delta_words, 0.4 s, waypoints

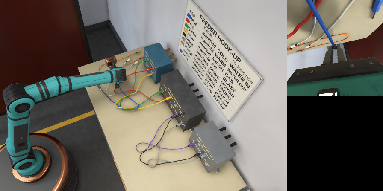R -186 1272 987, -31 69 66, -91 0 -42, 13. Camera 1352, 2 85 53, 100 -3 0

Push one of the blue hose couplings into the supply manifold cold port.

R right 72 up 50 away 38 tipaway 2 cw 34 close 13
